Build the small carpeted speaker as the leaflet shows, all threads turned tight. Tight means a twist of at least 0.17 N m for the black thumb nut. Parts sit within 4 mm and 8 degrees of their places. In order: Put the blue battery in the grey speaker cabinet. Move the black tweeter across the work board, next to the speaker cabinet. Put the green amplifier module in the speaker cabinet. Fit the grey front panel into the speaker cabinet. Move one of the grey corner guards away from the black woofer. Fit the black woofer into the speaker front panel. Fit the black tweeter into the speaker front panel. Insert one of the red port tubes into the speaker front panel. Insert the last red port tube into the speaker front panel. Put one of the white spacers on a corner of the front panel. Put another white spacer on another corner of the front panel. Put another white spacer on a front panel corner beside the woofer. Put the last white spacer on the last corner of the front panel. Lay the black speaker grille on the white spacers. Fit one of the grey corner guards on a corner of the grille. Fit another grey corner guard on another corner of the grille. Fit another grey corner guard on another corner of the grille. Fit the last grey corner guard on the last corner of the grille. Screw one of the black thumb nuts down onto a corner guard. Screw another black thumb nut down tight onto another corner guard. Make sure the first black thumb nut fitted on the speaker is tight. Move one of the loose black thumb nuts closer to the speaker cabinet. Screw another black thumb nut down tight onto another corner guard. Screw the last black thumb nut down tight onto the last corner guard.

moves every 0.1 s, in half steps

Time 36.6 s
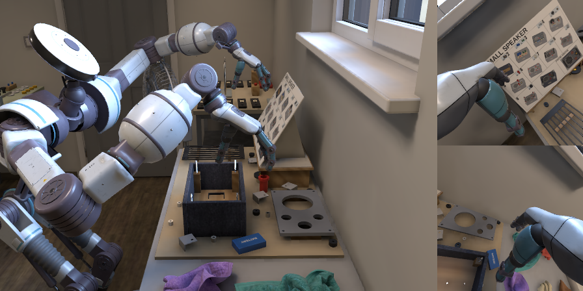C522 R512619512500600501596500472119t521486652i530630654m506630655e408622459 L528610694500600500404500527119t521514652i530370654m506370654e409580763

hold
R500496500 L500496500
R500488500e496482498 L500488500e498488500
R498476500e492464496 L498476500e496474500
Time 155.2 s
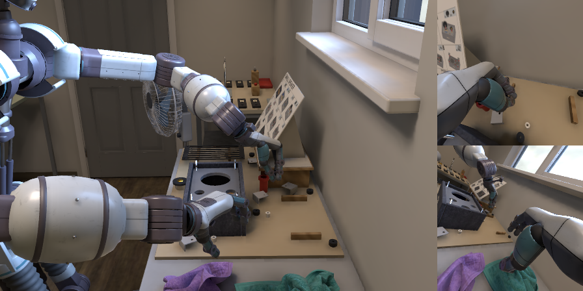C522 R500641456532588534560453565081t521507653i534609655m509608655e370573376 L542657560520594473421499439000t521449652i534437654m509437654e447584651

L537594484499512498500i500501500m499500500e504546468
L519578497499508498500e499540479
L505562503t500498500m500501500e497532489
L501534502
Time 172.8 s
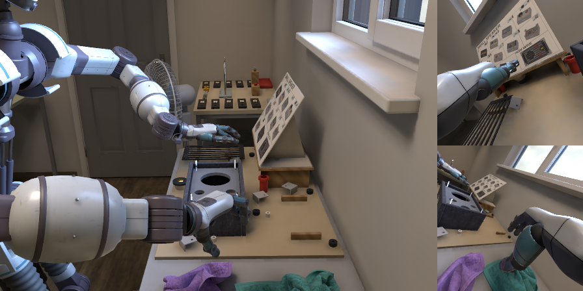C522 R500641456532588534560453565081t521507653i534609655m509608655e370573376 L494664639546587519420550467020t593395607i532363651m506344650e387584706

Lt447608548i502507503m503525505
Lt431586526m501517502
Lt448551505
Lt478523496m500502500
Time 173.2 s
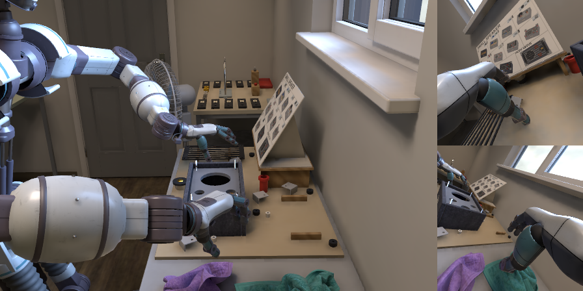C522 R500641456532588534560453565081t521507653i534609655m509608655e370573376 L494664639546587519420550467115t534505655i534370654m509369655e387584706

Lt488508497
L503502503503504503500t492495500i500503501m500504500
L511506507509508506500t494490501i500506501m500507500
L517508508514512510500t498488501i500509501m500510500
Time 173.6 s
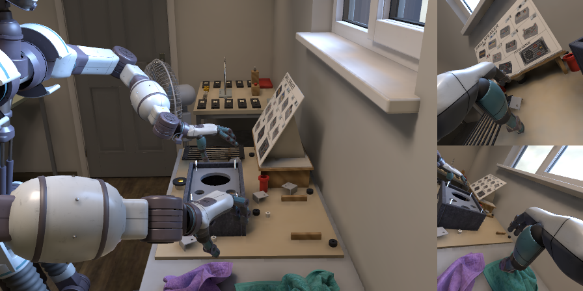C522 R500641456532588534560453565081t521507653i534609655m509608655e370573376 L495664640545587520418549471113t522507653i534374655m509373655e387584706

L517508506516514512500t499489500i500510500m500510500
L518508509517518515500t500489500i500510500m500511500
L518506509521520515500t500489500i500510500m500511500
L518508509523522516500t500489500i500510500m500511500
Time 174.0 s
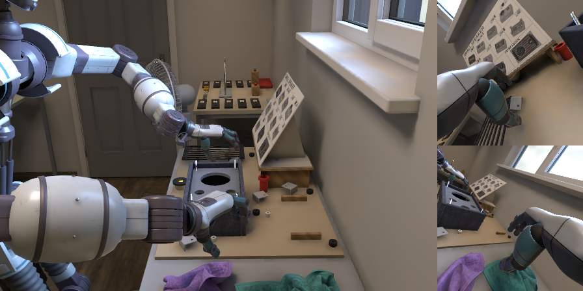C522 R500641456532588534560453565081t521507653i534609655m509608655e370573376 L498666642539588527410543488085t521493653i534387655m509387655e388582706

L518508509523522516500t500489500i500510500m500511500
L518508509520520517500t500490500i500510500m500511500
L517508508521520515500t500497500i500510500m500510500
L517508508519518513500t500499500i500504500m500505500
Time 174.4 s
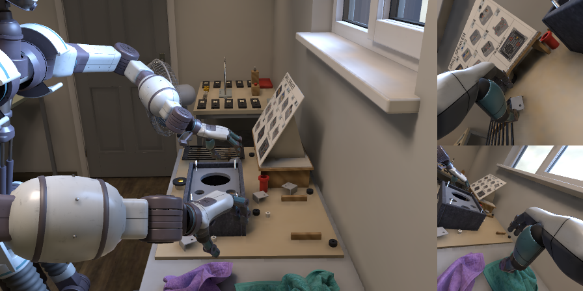C522 R500641456532588534560453565081t521507653i534609655m509608655e370573376 L502668644533588536406532508060t521481653i534400655m509401655e390580706

L515508508518516511500t500498500i500504500m500503500e516486494
L515506506514512510500i500502499m500502499
L513504505512510509500t500501500m500501500
L507508504509508506500t500499500i500501500m500501500
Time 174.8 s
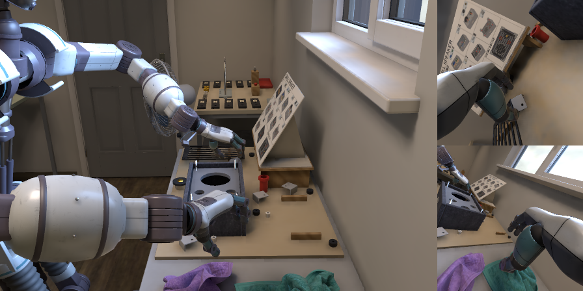C522 R500641456532588534560453565081t521507653i534609655m509608655e370573376 L505669645530586542405523521056t521480653i533404654m509404654e393578704

L505502503
Lt500499500
hold
hold
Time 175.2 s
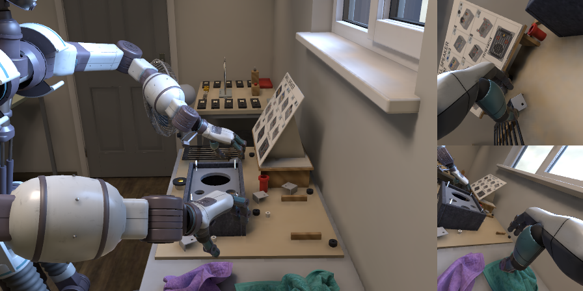C522 R500641456532588534560453565081t521507653i534609655m509608655e370573376 L505669646530585543405522523055t521480653i533404655m509404654e394578704

hold
L503514505500500502500
L506528510
L507532512500502502500
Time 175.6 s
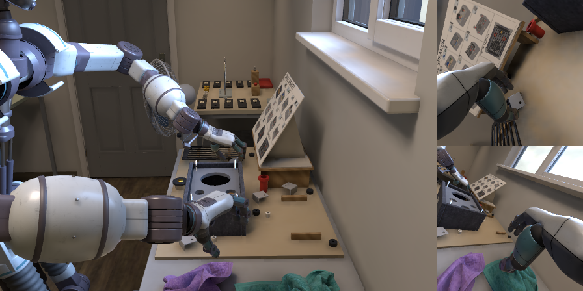C522 R500641456532588534560453565081t521507653i534609655m509608655e370573376 L506673647529585543405521523055t521480653i533404655m509404654e394578704

L508526510
L508522510
L506518508
L504516507
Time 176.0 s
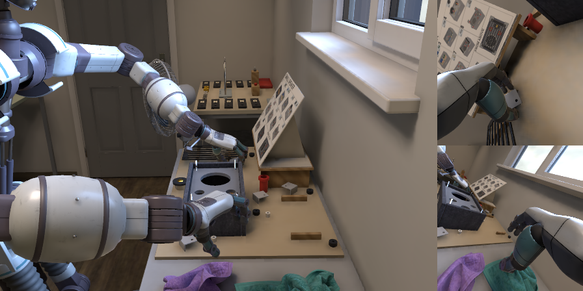C522 R500641456532588534560453565081t521507653i534609655m509608655e370573376 L508677649529585543405521524055t521480653i533404655m509404654e395580703

L504514507
L503510505
hold
hold
hold
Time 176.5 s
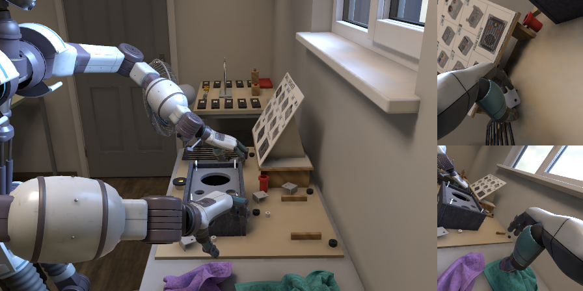C522 R500641456532588534560453565081t521507653i534609655m509608655e370573376 L508678649529586543405520524055t521480653i533404655m509404654e395581703

L501504504t501498500i500502500m500502500
L501500504500502498500t501495500i500505500m500505500
Li500505500
L501500502500500498500t500496500i500506500m500505500
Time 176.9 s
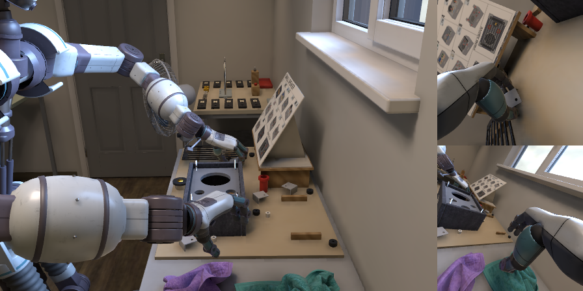C522 R500641456532588534560453565081t521507653i534609655m509608655e370573376 L508678650529585543405520524047t521476653i533409655m509409654e395581703

Lt500496500i500506500m500505500
Lt500496500i500506500m500505500
Lt500501500i500501500m500505500
Lt500497499i500502499m500501499
Lt501489498i499505498m500503498
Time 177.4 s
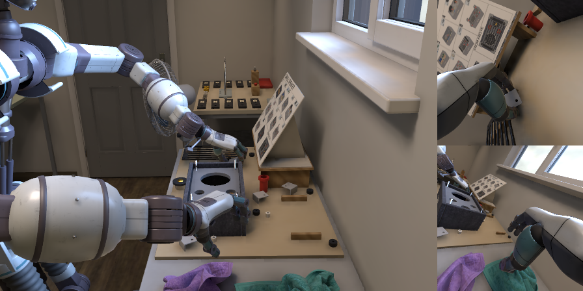C522 R500641456532588534560453565081t521507653i534609655m509608655e370573376 L508678650529585543405521524042t521476653i534413655m509414655e395581703

Lt502481496i499509498m500506497
L499496498t502481496i499509498m500508497
L495482488i499510498m500508498
L493466478e501484502
